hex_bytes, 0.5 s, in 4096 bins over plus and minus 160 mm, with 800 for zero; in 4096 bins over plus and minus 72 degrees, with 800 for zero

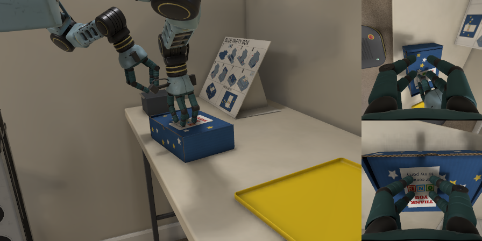R -15 300 972, 7 100 4, -44 0 90, 30, tips 18 -24 130, 19 23 131, -19 23 131, -19 -23 131. L -120 209 1069, 38 91 18, 82 -42 39, 20, tips 18 18 131, 19 -18 132, -19 -18 131, -19 18 131. Base. Camera 389, -3 30 95, 100 9 0

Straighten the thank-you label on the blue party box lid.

80E6DA5D77FE87D801BBD8007FC80480082F80A8008388098007D580A804800801800800800D1A800800800800800800800800800800800800800800800
